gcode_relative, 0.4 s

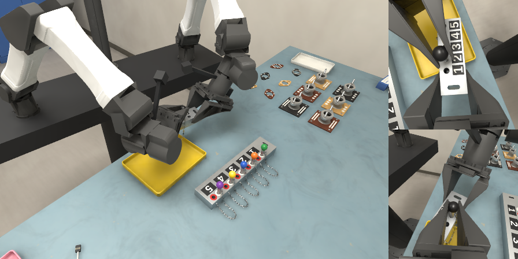R 406 25 139, -30 86 -42, 95 32 -1, 16. L 400 56 98, -6 -49 -87, -99 11 1, 40. Camera 835 -305 565, -56 48 -68, 62 78 4

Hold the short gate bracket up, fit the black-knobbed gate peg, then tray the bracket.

T1 G91 G1 X-0.1 Y1.0 Z-5.3 A1.0 B-0.2 C0.1 S6.1
T2 G91 G1 X0.0 Y1.5 Z-1.3 A0.6 B0.0 C0.1 S29.9
